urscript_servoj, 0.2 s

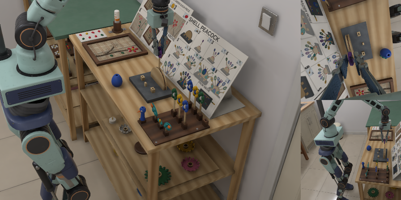R joints 13 37 20 96 -17 50 -75, 553 13 187, 0 -2 -100, -100 1 0, 20. Torso joints 430. Base. Camera -171 -1305 1066, 37 70 -61, 89 -45 2
servoj([0.2252, 0.6425, 0.3540, 1.6725, -0.2983, 0.8772, -1.3065])
rq_move(218)
set_torso([0.430])
set_base([0.000, 0.000, 0.0000])

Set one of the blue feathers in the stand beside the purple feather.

servoj([0.2321, 0.6084, 0.3660, 1.6618, -0.2839, 0.9207, -1.3157])
